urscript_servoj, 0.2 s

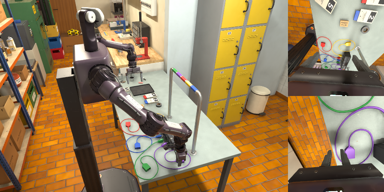R joints 49 42 -87 62 -53 -14 112, 460 -315 824, 0 0 -100, 14 99 0, 28. L joints 63 88 -80 100 -69 18 12, 376 402 1068, 0 -37 -93, 100 1 0, 110. Torso joints 930. Base. Camera 26 -1089 1873, 23 82 -53, 96 -29 -3
servoj([0.8506, 0.7394, -1.5181, 1.0878, -0.9197, -0.2429, 1.9629]) # right
rq_move(190) # right
servoj([1.0974, 1.5370, -1.3974, 1.7442, -1.1978, 0.3055, 0.2161]) # left
rq_move(0) # left
set_torso([0.930])
set_base([0.000, 0.000, 0.0000])

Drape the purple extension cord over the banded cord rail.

servoj([0.8381, 0.7145, -1.5216, 1.0459, -0.9000, -0.2436, 1.9549]) # right
servoj([1.0975, 1.5365, -1.3972, 1.7431, -1.1982, 0.3055, 0.2160]) # left
set_base([0.000, 0.000, -0.0002])
